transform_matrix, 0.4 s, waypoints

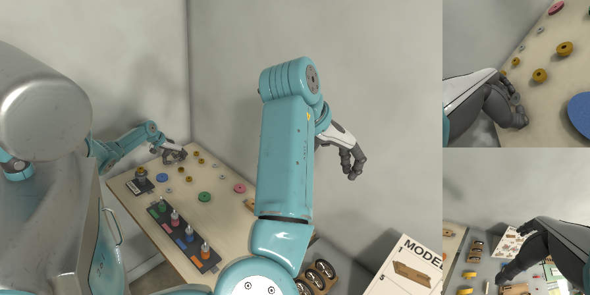R 552 -30 1295, 0 0 -100, 100 0 0, 96, tips 15 -12 123, 21 106 124, 4 106 125. L 319 678 796, 0 0 -100, -97 -23 0, 20, tips 17 -23 106, 17 -71 107, 6 -43 74. Base. Camera 261 -415 1670, 19 79 -59, 98 -22 3
right matrix: 0.001 1.000 -0.002 0.552 1.000 -0.001 -0.001 -0.030 -0.001 -0.002 -1.000 1.295; gripper: 0.096; thumb: 0.015 -0.012 0.123; index: 0.021 0.106 0.124; middle: 0.004 0.106 0.125
left matrix: 0.230 -0.973 0.000 0.319 -0.973 -0.230 -0.003 0.678 0.003 0.001 -1.000 0.796; gripper: 0.020; thumb: 0.017 -0.023 0.106; index: 0.017 -0.071 0.107; middle: 0.006 -0.043 0.074
base: 0.000 0.000 0.000

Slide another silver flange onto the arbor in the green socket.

right matrix: 0.000 1.000 -0.001 0.552 1.000 0.000 0.000 -0.030 0.000 -0.001 -1.000 1.295
left matrix: 0.229 -0.973 -0.001 0.319 -0.973 -0.229 -0.003 0.678 0.003 0.002 -1.000 0.795; gripper: 0.012; thumb: 0.018 -0.027 0.106; index: 0.018 -0.066 0.107; middle: 0.006 -0.044 0.074
